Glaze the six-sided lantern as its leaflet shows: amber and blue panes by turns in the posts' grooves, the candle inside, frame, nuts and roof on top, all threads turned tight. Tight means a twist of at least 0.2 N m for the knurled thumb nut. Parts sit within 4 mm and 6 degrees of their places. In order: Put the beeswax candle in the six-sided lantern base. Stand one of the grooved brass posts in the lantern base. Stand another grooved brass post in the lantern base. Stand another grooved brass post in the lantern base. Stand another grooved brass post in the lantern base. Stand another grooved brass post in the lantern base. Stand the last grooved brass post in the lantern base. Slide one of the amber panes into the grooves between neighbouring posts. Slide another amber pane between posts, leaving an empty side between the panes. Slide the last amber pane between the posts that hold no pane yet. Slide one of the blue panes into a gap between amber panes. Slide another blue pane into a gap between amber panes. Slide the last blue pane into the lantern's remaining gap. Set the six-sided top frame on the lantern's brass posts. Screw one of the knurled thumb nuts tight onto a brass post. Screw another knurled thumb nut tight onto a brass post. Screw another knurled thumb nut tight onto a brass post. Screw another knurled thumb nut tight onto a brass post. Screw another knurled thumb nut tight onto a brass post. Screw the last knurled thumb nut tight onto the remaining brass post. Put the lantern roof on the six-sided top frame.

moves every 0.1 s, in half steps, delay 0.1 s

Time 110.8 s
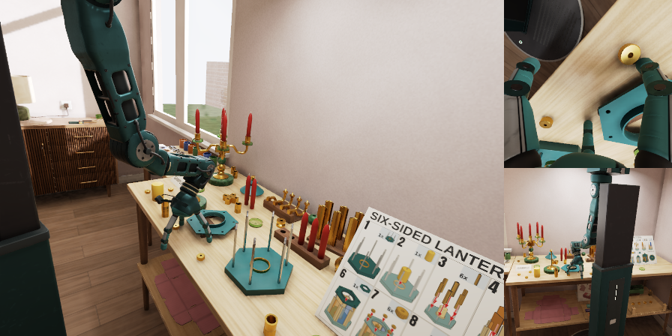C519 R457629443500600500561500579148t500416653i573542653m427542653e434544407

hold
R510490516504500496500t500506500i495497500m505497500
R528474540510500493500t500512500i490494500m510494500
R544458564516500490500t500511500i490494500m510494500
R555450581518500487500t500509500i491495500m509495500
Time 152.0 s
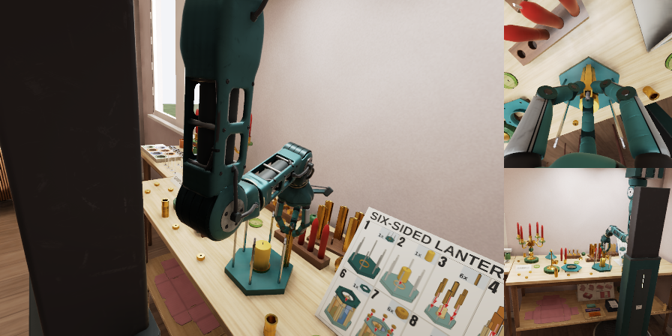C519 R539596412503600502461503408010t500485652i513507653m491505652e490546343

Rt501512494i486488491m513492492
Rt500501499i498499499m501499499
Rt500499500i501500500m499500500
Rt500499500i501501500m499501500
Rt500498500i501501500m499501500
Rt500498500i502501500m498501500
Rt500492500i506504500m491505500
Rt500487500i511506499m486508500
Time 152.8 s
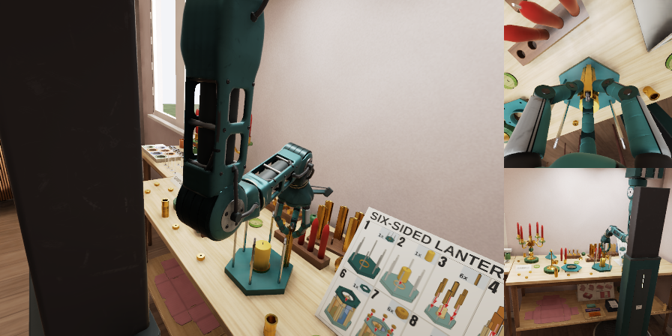C519 R539597412502600502461503408015t500483652i515509653m489506652e490546343

Rt500490500m487507500
hold
hold
Rt500499500
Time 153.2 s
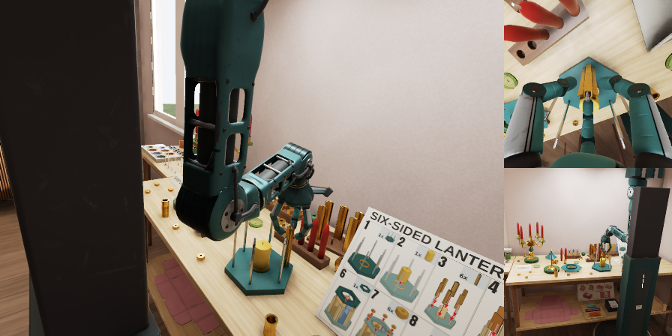C519 R539597412502600502461503408041t500471653i525514652m475514652e490546343

hold
hold
R500472500
R500444500
R500434500
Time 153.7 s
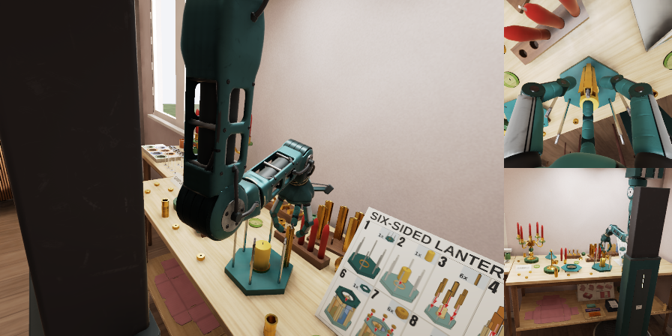C519 R539591412502600502461503408042t500471653i525515652m475515652e491546343

R500444500
R500466500
hold
hold
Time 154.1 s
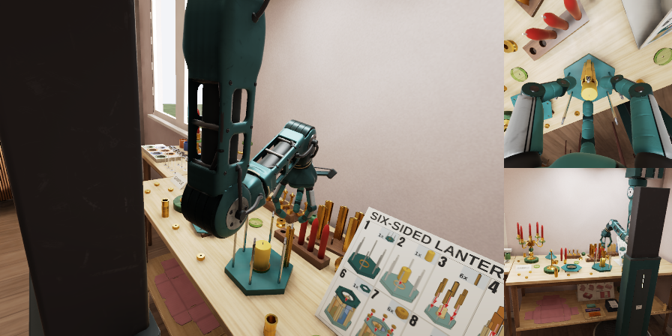C519 R539583412503600502461503408042t500471653i525515652m475515652e492546345

hold
B504500500
B517500500
B532500500
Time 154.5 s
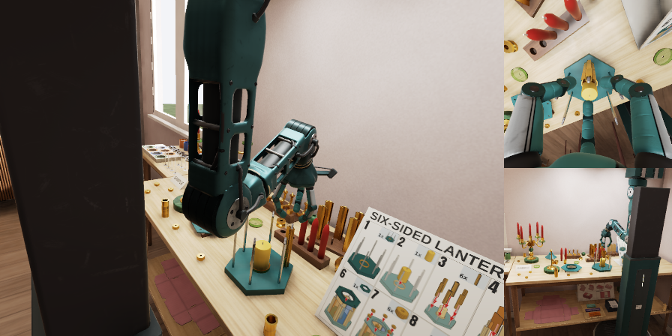C519 R540583413503600502461503408042t500471653i525515652m475515652e494546347

B539500500
B535500500
B522500500
hold
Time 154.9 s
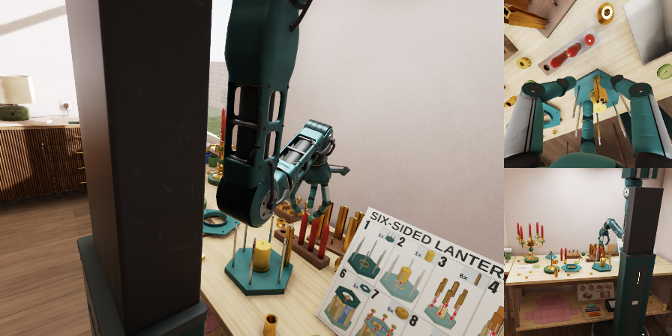C519 R554584424502600501461502408042t500471653i525515652m475515652e505546355

hold
hold
hold
hold
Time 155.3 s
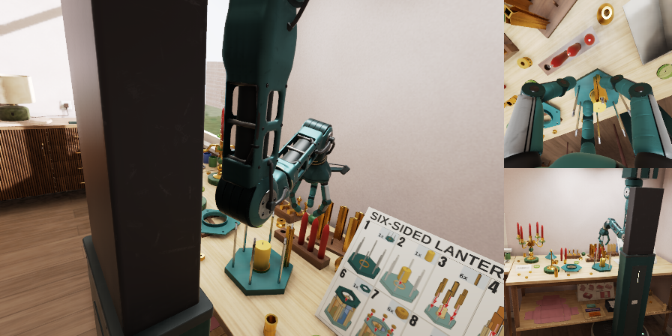C519 R551583421503600502461503408042t500471653i525515652m475515652e505546355

hold
hold
hold
hold
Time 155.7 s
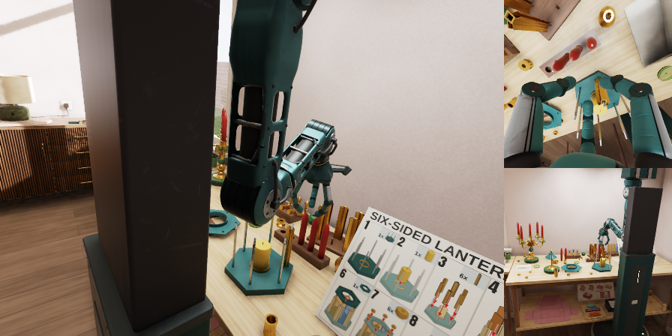C519 R552583422502600502461503408042t500471653i525515652m475515652e505546355

hold
R517494522500490500500
R535488546499478502500
R548488568497468501500
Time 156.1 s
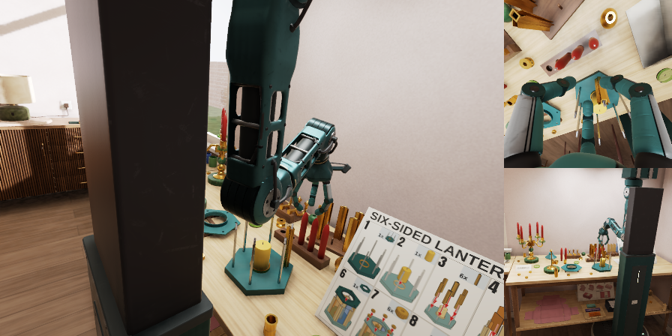C519 R555582426502600502468503405042t500471653i525515652m475515652e509546360

R556494582497462501500
R560498591499458502500
R562500592500456500500
R565504591500456500500
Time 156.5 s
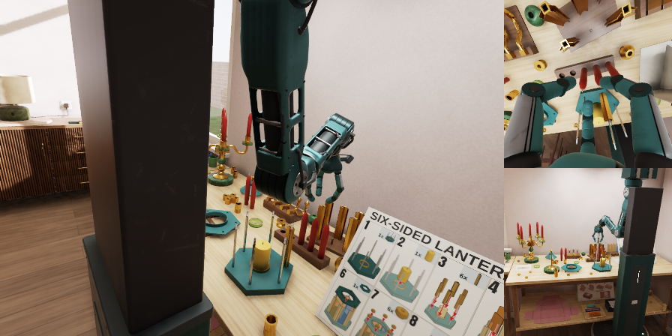C519 R568581445501600500498500400042t500471653i525515652m475515652e525541379

R566510590499458502500
R560516584499460502500
R550522573502464501500
R533530547503474499500
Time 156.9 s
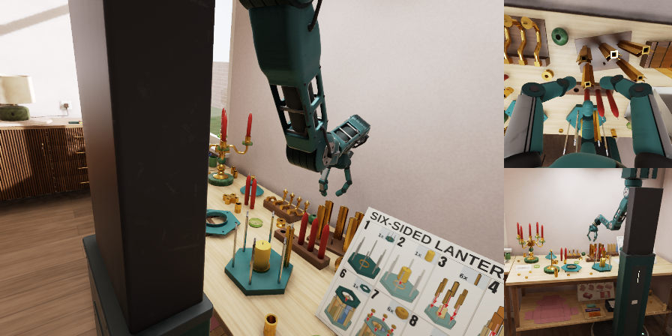C519 R580585463499600499527499404042t500471653i525515652m475515652e541528396

R516534521501486498500
R503524506
hold
R500502500
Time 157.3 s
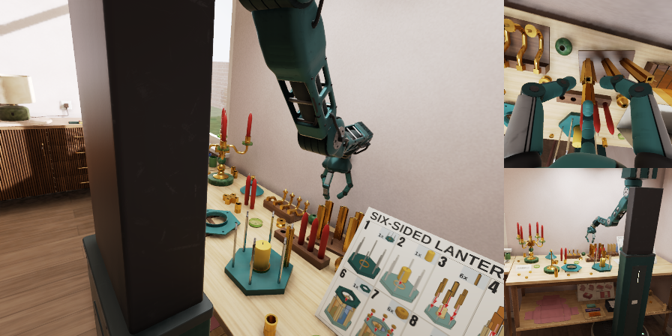C519 R582589466500600499533499406042t500471653i525515652m475515652e545524400

hold
hold
R501518498
R503536499502500501500
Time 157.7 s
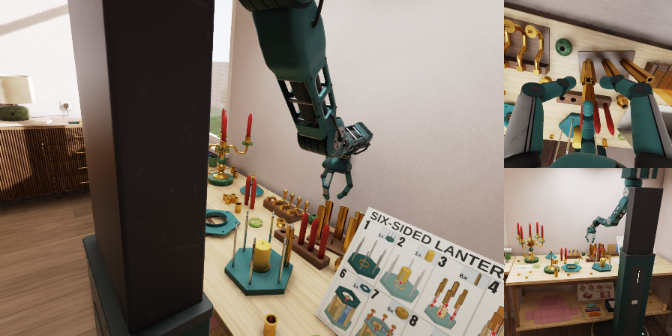C519 R582591466500600500533500406042t500471653i525515652m475515652e545524400

R503542499
R502536501
R500522500
hold
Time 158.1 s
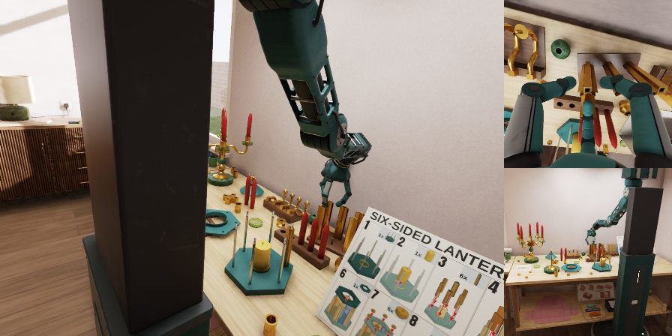C519 R583598466500600500533500406042t500471653i525515652m475514652e546522402

Rm500500501
hold
Rt500503500i498499500m501500501
Rt500505500i496498500m504498500
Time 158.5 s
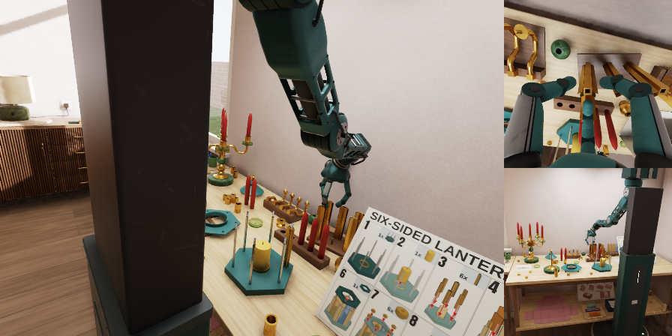C519 R583598466500600500533500406041t500471653i525514652m476514652e546522402

Rt500505500m504498500
Rt500505500i496498500m504498500
Rt500505500i496498500m504498500
Rt500505500i496498500m504498500
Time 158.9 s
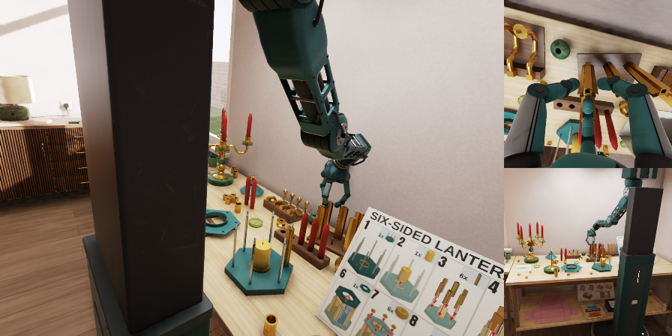C519 R583598466500600500533500406029t500478653i520512652m480511652e546522401

Rt500505500i496498500m504498500
Rt500505500i496498500m504498500
Rt500505500i496498500m504498500
Rt500505500i496498500m504498500
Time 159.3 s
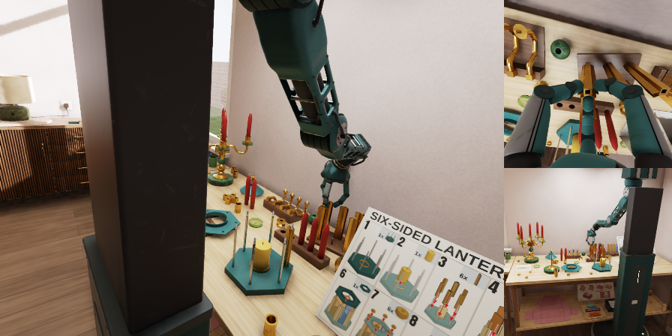C519 R583598466500600500533500406018t500484653i516509652m485509652e546523401

Rt500505500i496498500m504498500
Rt500500499i501500500m504497500
Rt500499499m504497500
Rm505497500
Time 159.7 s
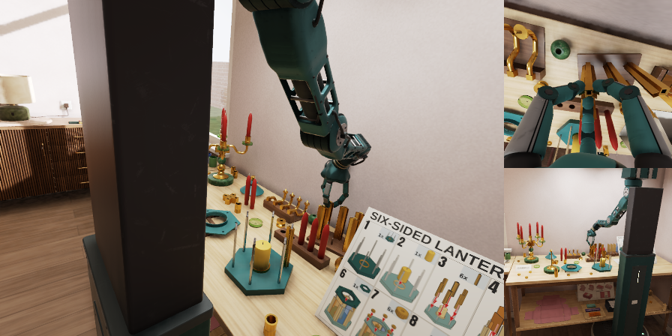C519 R583598466500600500533500406014t500485653i515509653m489506653e546523401

Rm505497500
Rt500505498i494497498m505497497
Rt500513494i484491492m514492490
Rt500520489i476486485m522487482
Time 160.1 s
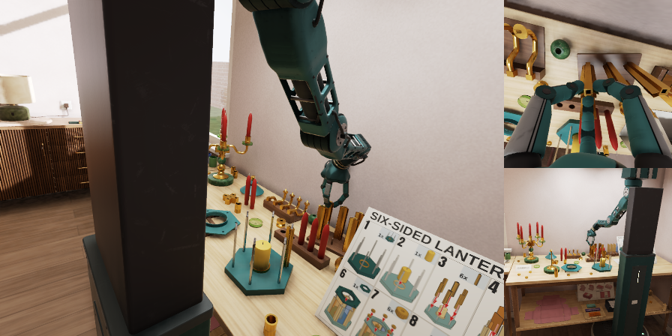C519 R583598466500600500533500406010t500486652i514508652m492505653e546523401

R500496500t500521488i476486483m524486480
R500484500t500517490i481489487m520488484
R500470500t500517491m520488485
R500462500m520488485
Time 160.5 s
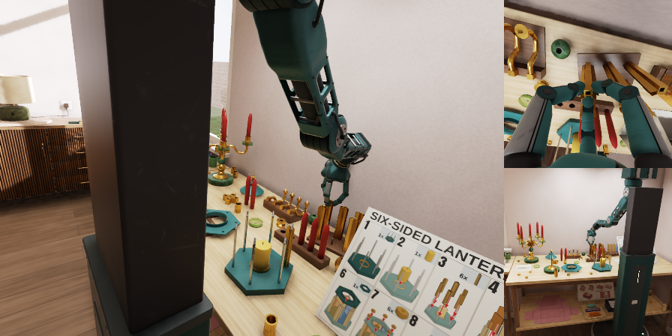C519 R583595466500600500533500406008t500487652i513507651m492505652e545524400

R497458501m520488485
R488452500504498498500t500519489i479487485m522486482
R479442497509496493500t500520488i478487484m523485481
R480416491509498493500i478487485m523485482
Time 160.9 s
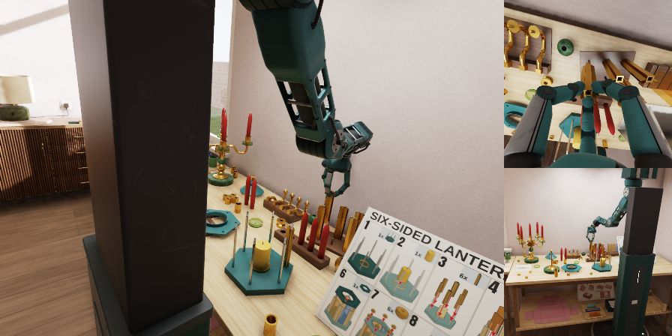C519 R581585466502600504534503406008t500487651i512507651m492504652e542528397

R487392486507500495500i478487485m523485482
R492384474500500500500i478487485m523485482
R491394464493502505500i478486485m523485482
R489428463489504507500i478486485m523485482
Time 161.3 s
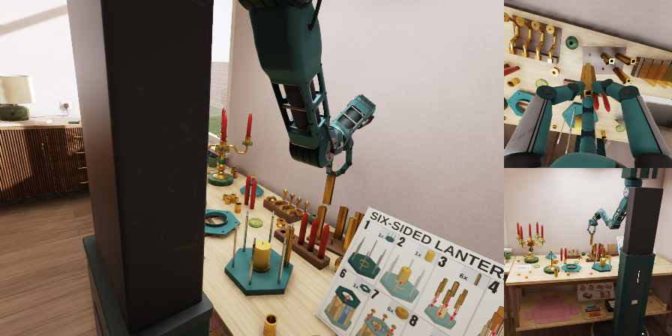C519 R578562460503600505534504406008t500487651i512507651m492504652e541529395

R487468467489502507500i478486485m523485482
R490490478i478486485m523485482
Ri478486485m523484482
R501498498499502502500i478486485m522484482
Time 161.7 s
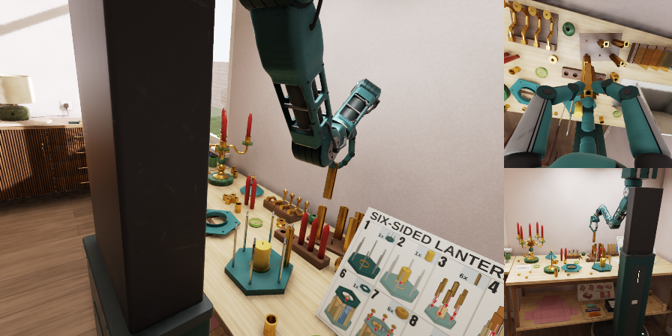C519 R575558455500600500533500406008t500487651i512507651m492504652e541529395

Ri478486485m522484482
Ri479486485m522484482
Ri479486485m522484481 B499500500
Ri479486485m522484481 B491500500
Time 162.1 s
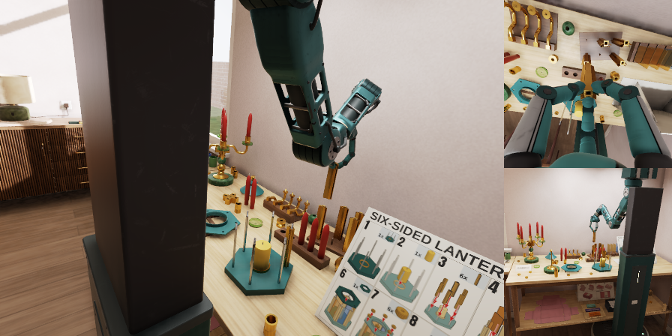C519 R576558455500600500533500405008t500487651i512507651m492504652e541529395

Ri479486485m522484482 B477500500
Ri479486485m522484482 B462500500
Ri479486485m522484482 B451500500
Ri479486485m522483482 B445500500
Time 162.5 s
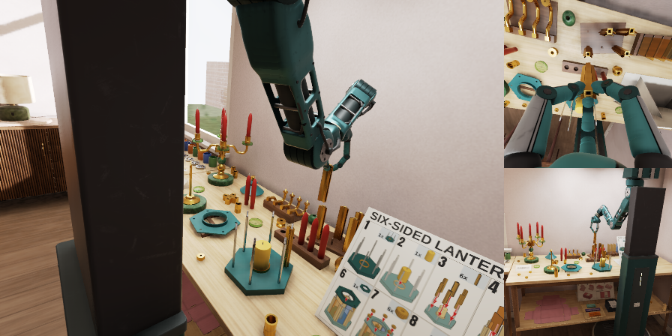C519 R565559447499600500533500405008t500487651i512507651m492504652e530529386

Ri479486485m522483482 B445500500
Ri479486485m522483482 B452500499
Ri479486485m522483482 B465500499
Ri479486485m522483482 B480500500
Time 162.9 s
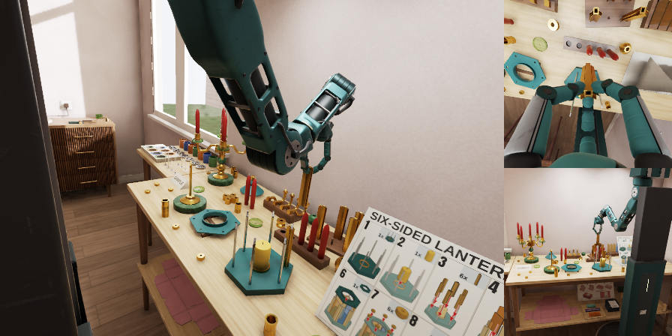C519 R547557433500600500532500405008t500487651i512507651m492504652e514529374

Ri479486485m522483481
Ri479485485m522483481
Ri479485485m521483482
Ri479485485m521483482
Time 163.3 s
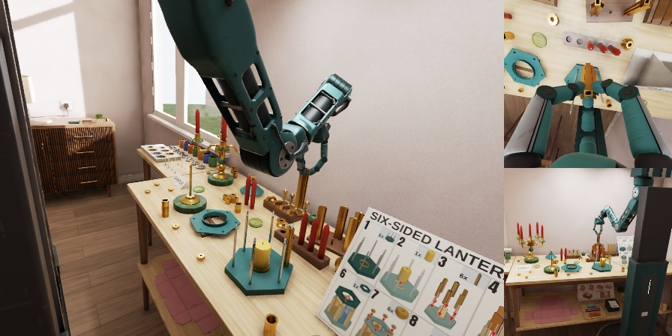C519 R548559434500600500532500405008t500487651i512507651m492504652e513529373

R495496497i479485485m521482481
Ri479485485m521482481
Ri479485485m521482481
Ri479485485m521482481
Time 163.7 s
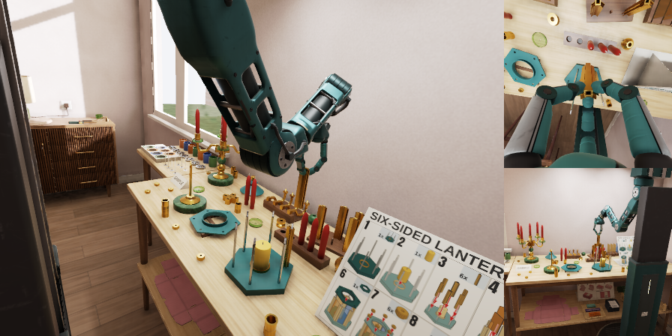C519 R547558433500600500532500405008t500487651i512507651m492504652e513529373

Ri479485485m521482481
Ri479485485m521482481
R498498499500498500500i480485485m521482481
R498494499500486500500i480485485m521482481
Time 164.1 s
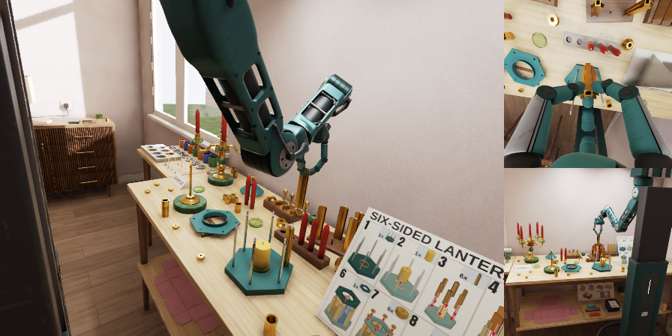C519 R547558433500600500533500406008t500487651i512507651m492504652e513529373

R503490499500470500500i480485485m521482481
R508486502500450500500i480485485m521482481
R515484511501436498500t499520488i480485485m521482481
R526484531507430495500t499520488i480485485m521482481
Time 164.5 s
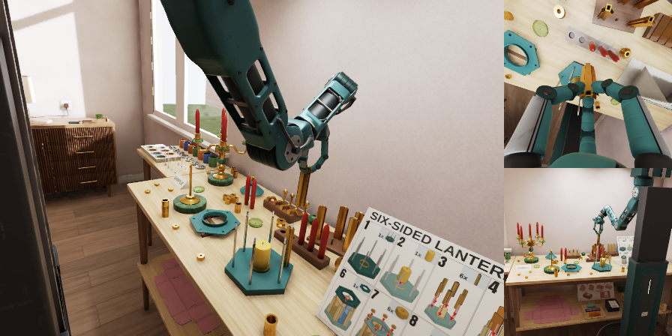C519 R549556434500600500562500422008t500487651i512507651m492504652e518524376

R540484551515430490500t499520488i480485485m521482481
R549490563516430484500t499520488i480485485m521482481
R553496564515430479500i480485486m521482482
R551502551510430476500i480485486m521482482
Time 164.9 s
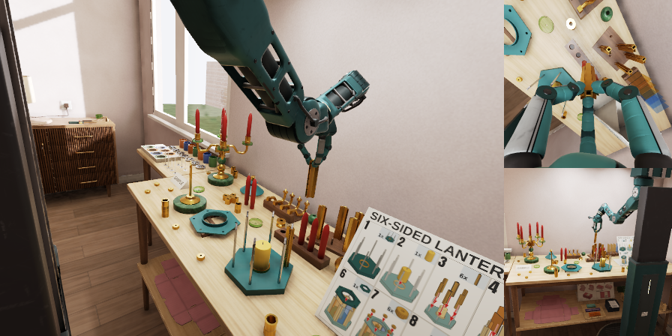C519 R559554447508599512593497463008t500487651i512507651m492504652e526510386

R549504535504430473500i480485486m521481482
R542504522503430471500i480485486m521481482
R536502514502430469500t499520489i480485486m521481482
R531502511500432468500i480485486m521481481
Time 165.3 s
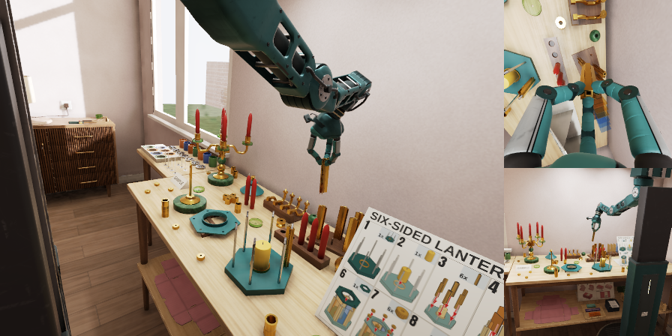C519 R568555452519596522597478513008t500487651i513507651m492504652e530497393

R525500512501432466500t499520488i480485486m521481481
R521500512499432467500t499520488i481485486m521481481
R517498510497432466500t499520488i481485486m521481481
R515496506493434468500i481485486m521481481
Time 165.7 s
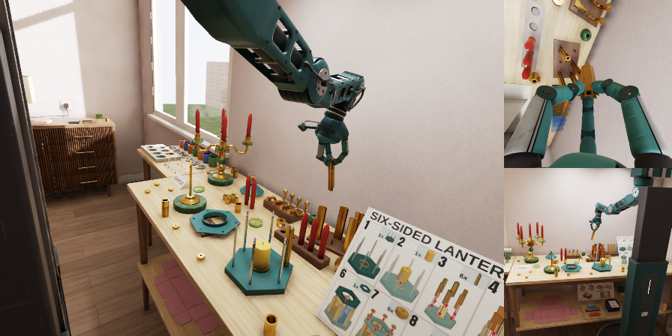C519 R574555455528590534571457556008t500487651i513507651m492504652e528497395

R511496502490434469500t499520489i481485486m521481481
R509492496486434469500t499520489i481485486m520481481
R504494489482434471500t499520489i481485486m520481481
R500492484476434474500t499520489i481485486m520481481
